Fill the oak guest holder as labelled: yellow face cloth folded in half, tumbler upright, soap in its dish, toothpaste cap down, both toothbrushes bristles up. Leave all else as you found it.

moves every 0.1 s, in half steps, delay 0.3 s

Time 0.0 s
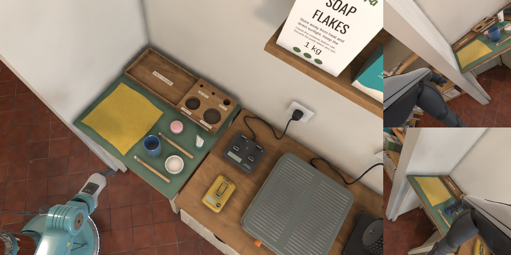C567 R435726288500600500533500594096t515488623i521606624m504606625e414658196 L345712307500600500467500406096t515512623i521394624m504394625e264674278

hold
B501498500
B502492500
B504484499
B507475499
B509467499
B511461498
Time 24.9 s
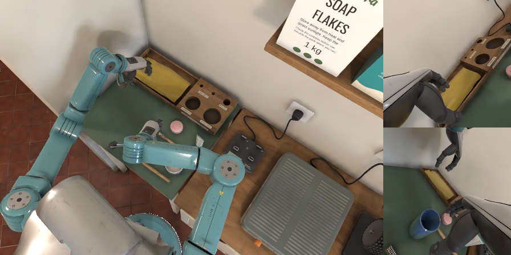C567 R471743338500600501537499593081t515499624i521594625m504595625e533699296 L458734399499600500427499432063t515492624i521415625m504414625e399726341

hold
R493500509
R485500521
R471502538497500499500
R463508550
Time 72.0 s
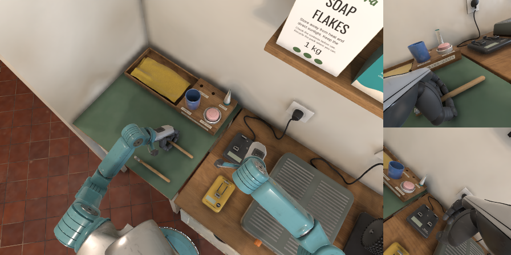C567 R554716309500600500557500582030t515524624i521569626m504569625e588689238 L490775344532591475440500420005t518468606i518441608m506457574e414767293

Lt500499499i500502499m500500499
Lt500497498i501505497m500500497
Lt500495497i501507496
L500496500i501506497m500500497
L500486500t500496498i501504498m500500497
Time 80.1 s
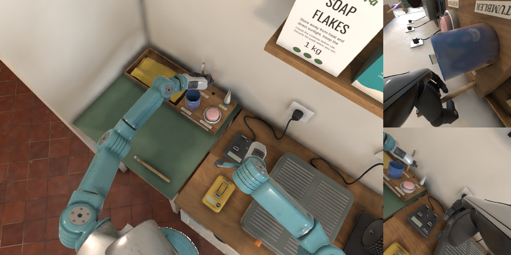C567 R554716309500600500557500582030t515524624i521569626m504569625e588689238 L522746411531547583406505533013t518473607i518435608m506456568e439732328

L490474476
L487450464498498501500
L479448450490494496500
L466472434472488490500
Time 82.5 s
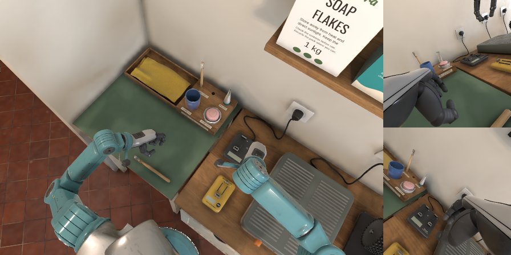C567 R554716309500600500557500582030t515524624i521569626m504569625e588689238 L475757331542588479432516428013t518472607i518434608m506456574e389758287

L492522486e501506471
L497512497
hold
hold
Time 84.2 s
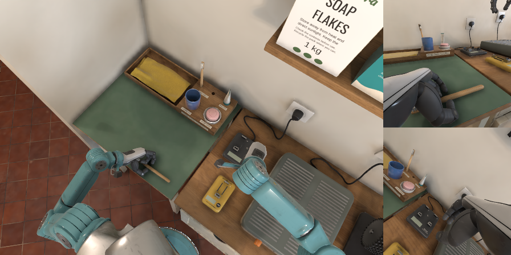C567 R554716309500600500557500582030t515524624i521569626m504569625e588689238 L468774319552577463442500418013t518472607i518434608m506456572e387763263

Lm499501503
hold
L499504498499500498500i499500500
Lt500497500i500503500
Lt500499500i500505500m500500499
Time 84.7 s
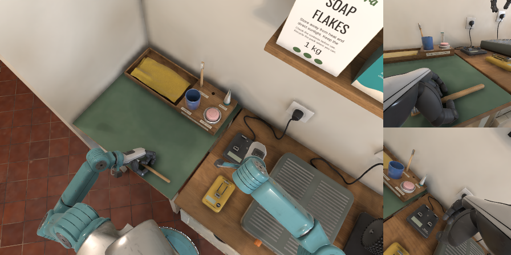C567 R554716309500600499557500582030t515524624i521569626m504569625e588689238 L467775318552577463442500418012t518472607i518434608m506457575e387763263

hold
Lt499500500i500505500
Li500505500
Li500505500
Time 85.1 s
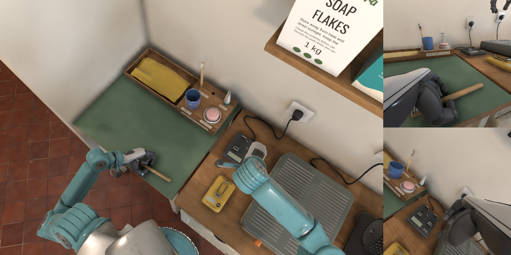C567 R554716309500600500557500582030t515524624i521569626m504569625e588689238 L467775318553577463442500419011t518472607i518436608m506457575e387763262

Li501505500
Li501506500
hold
Li500506500
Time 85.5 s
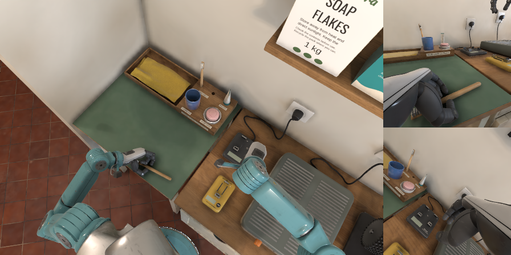C567 R554716309500600500557500582030t515524624i521569626m504569625e588689238 L467775318553576463442500418009t518472607i518439608m506457574e387763262

Li500506500
Lt500499500i500501499
Lt500495499i501503498m500500499
Lt500492497i501505496m501500497
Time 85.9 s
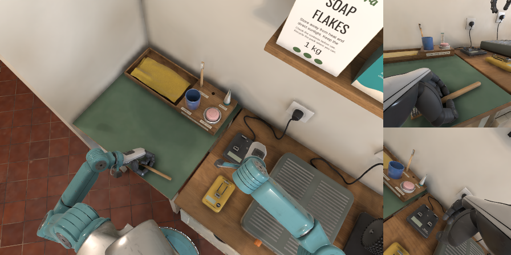C567 R554716309500600500557500582030t515524624i521569626m504569625e588689238 L467775318553576463442500418006t518472607i519445608m506457574e387763262

L500500500i501506496
L500490500m500500497
L503476501500502500500m500500497
L508452510507506501500t499498498i501505497m500500497
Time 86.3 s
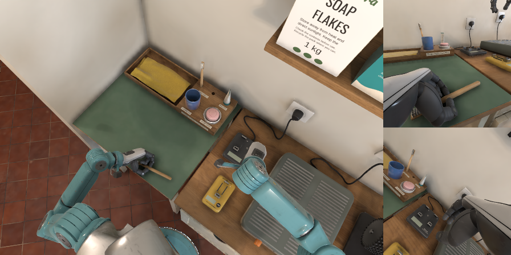C567 R554716309500600500557500582030t515524624i521569626m504569625e588689238 L467775318552576463442500418002t518468606i519446608m506456572e387763262

L517430521517512504500m500500497
L531416533528520505500t500501500i501505498m500500497e509484598
L541412541537528506500i501504498m500500497e519474618
L543410547542530506500e522462625
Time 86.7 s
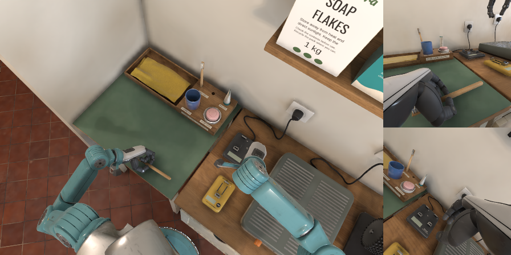C567 R554716309500600500557500582030t515524624i521569626m504569625e588689238 L468768320551578464440502420001t518467606i519445608m507456569e386762267

L544412549542530506500t500499499e527450621
L545412551542530506500t500498498i501504498m500499499e534444613
L545414551542530506500t500497498m500499498e542440601
L549424555544530507500i501505497e554444588
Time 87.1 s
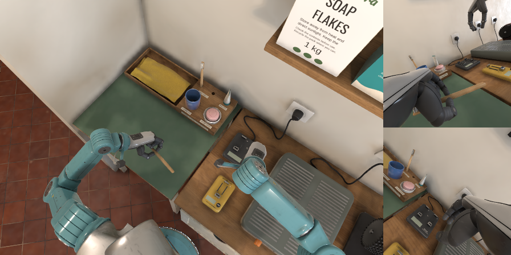C567 R554716309500600499557500582030t515524624i521569626m504569625e588689238 L477749329540589478424519437002t518468607i519446608m507456566e389756291

L557436563546532507500t500496498
L563454569546532507500t500496497i501507496m500500499
L566470574546532507500
L568486580544530506500
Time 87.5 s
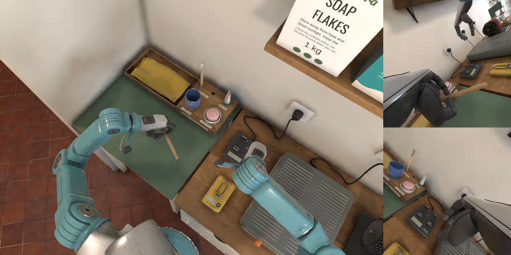C567 R554716309500600500557500582030t515524624i521569626m504569625e588689238 L487732342531595500411529465002t518467607i520446608m507455564e399744314

L571496581544530506500i500507496
L571504581544530506500
L570508579544530506500
L568512580544530506500
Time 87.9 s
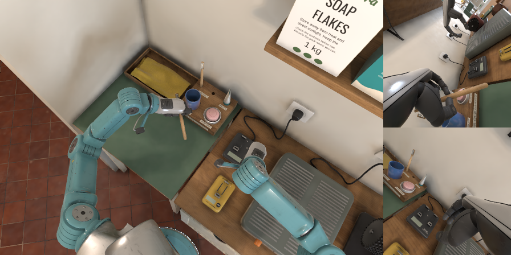C567 R554716309500600500557500582030t515524624i521569626m504569625e588689238 L501727359529593524405530497002t518467607i520445608m507455563e414735325

L568514580544530506500
L568520580544530506500
L568524580544528506500
L565526577542526506500
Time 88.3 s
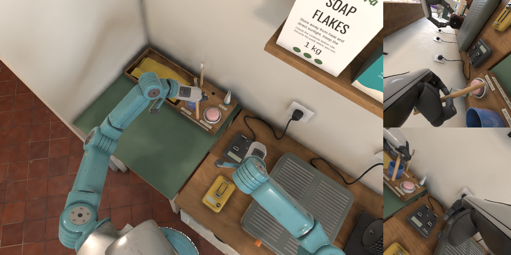C567 R554716309500600500557500582030t515524624i521569626m504569625e588689238 L516728377532583545406521528002t518467607i519445609m507455563e428730329

L556526567537524506500
L537528541523516503500
L517530515510506502500
L506522504t500498498i501506496
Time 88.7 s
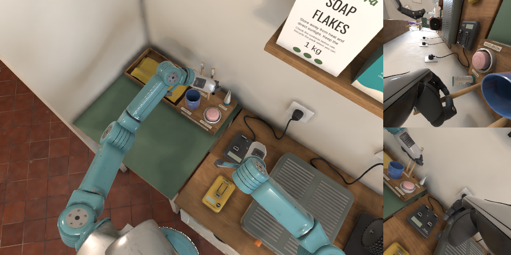C567 R554716309500600499557500582030t515524624i521569626m504569625e588689238 L530732395540569561414504551002t518467607i519445609m507455563e445721331

L503510501502500499500t500500498i501504497
Lt500501499m500500501
Lm500500502
hold
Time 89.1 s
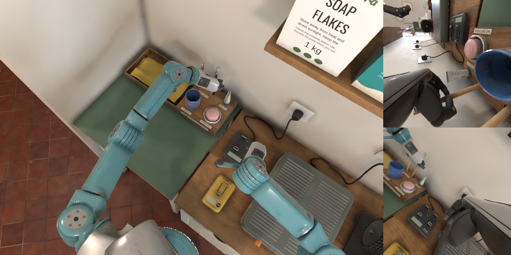C567 R554716309500600499557500582030t515524624i521569626m504569625e588689238 L534737399542565563417499556002t518467607i519445609m507455563e453717330

L500500500505500496500
L502500499508500492500
L503500501509500490500
L503496501511500489500
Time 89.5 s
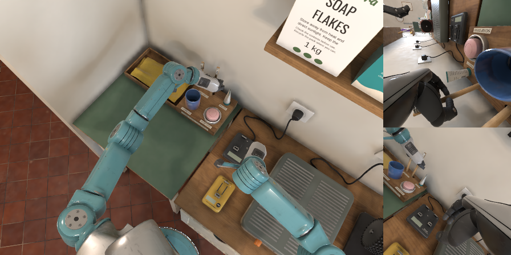C567 R554716309500600500557500582030t515524624i521569626m504569625e588689238 L534736399543563565417499556003t518468606i519446607m507455565e452719329

hold
hold
hold
L503502501
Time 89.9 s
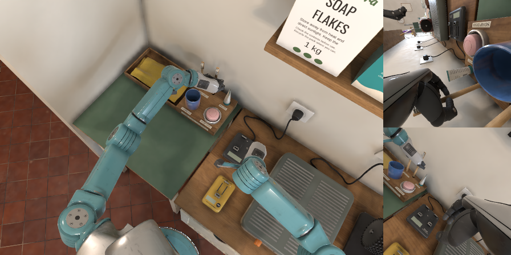C567 R554716309500600499557500582030t515524624i521569626m504569625e588689238 L535736399547556568417501556003t518468606i519446607m507455565e450722329

L505504502
L505504502
L501504502
L501506502
L500508500
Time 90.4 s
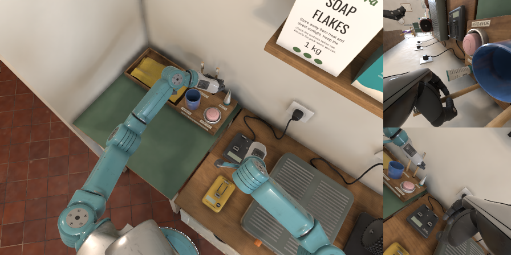C567 R554716309500600500557500582030t515524624i521569626m504569625e588689238 L535736399547556568417501556003t518468606i519446607m507455565e450723329

L500510500
L498510501
L500510500502500499500
L501510497
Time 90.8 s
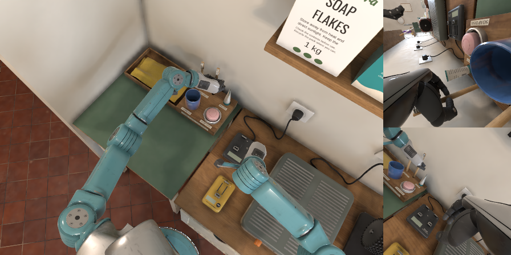C567 R554716309500600500557500582030t515524624i521569626m504569625e588689238 L536738400547556568417501556003t518468606i519446607m507455565e451723329

L499510498
L500510500
L500510500
L500512500
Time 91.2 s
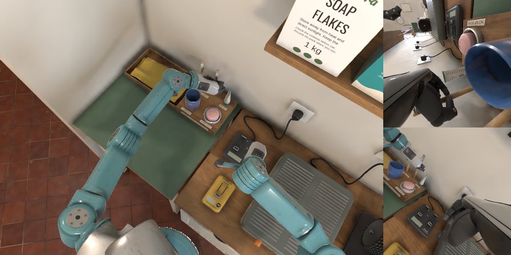C567 R554716309500600500557500582030t515524624i521569626m504569625e588689238 L536740399547555569417501556003t518468606i519446607m507455565e450724328

L501510502498500501500
L503510503497500503500
L503508503495500504500
L503510503495500504500
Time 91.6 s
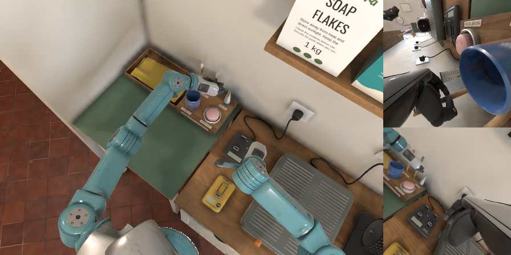C567 R554716309500600500557500582030t515524624i521569626m504569625e588689238 L536742399547555569417501556003t518468606i519446607m507455565e450726328

L503510503497500503500
L503510503497500503500
L503508501497500503500
hold
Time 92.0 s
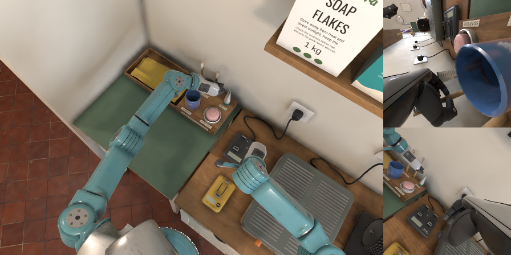C567 R554716309500600500557500582030t515524624i521569626m504569625e588689238 L536744400546559567417501556003t518468606i519446607m507455565e453723328

hold
Li500502499m500501501
hold
Li500501500
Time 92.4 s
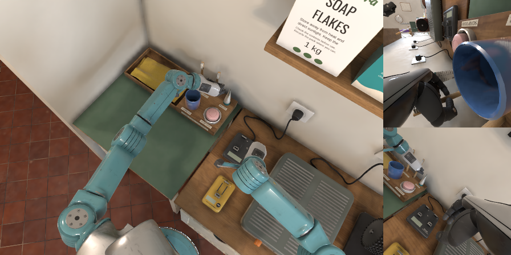C567 R554716309500600500557500582030t515524624i521569626m504569625e588689238 L537746400545561566417500556003t518468606i519446607m507455565e455721328

Lt500500501i501500500m500499499
Lt500501500i500499500
Lt500502500i500498499
Lt500503500i499497500
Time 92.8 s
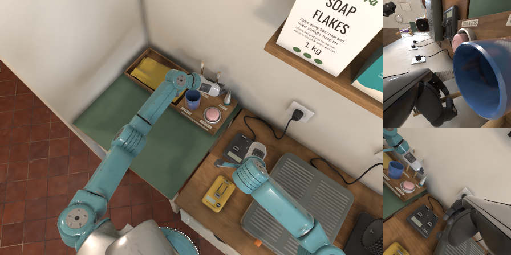C567 R554716309500600500557500582030t515524624i521569626m504569625e588689238 L537746400545561566417500556002t518468606i519446608m507456566e455721328

Lt499504500i499494500m500500502
Lt499508500i498488500m500501505
Lt499505500m500501507
Lt500502500m500501506
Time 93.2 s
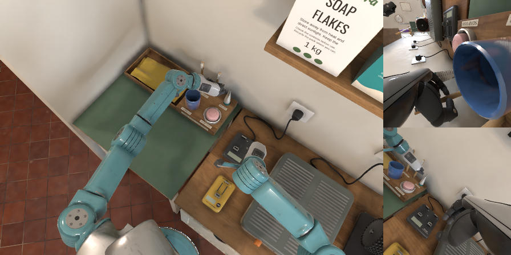C567 R554716309500600500557500582030t515524624i521569626m504569625e588689238 L537746400545560566417500556006t518470607i519444607m507455565e455721328

Lt500498500i500497500m500500504
L497494497m500500503
L492484490
L485466480
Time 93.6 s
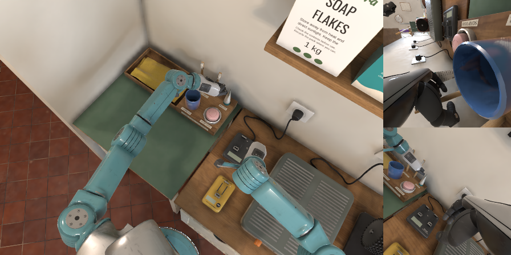C567 R554716309500600500557500582030t515524624i521569626m504569625e588689238 L537746400545561566417500556017t517477607i517433607m507456571e455721328

L479440472
L466420475
L444416486
L432422498497500499500
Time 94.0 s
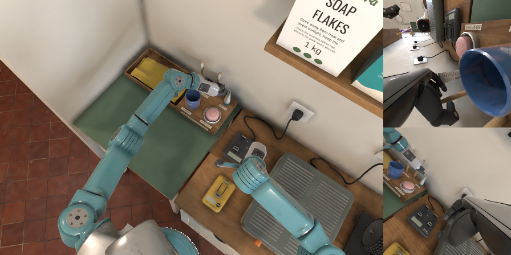C567 R554716309500600499557500582030t515524624i521569626m504569625e588689238 L535742398544560566417500556016t517475607i517432607m507456574e451724328

L430428503
L441440503
L460460502
L477478503
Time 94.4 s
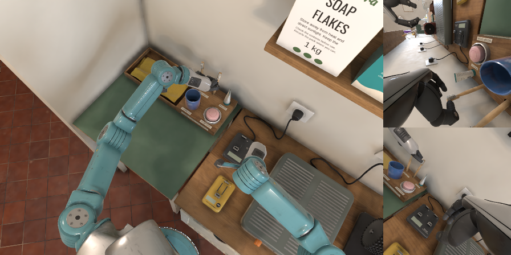C567 R554716309500600500557500582030t515524624i521569626m504569625e588689238 L524725395544561566417500556016t517475607i517432607m507456574e441722331

L492492501
hold
hold
hold
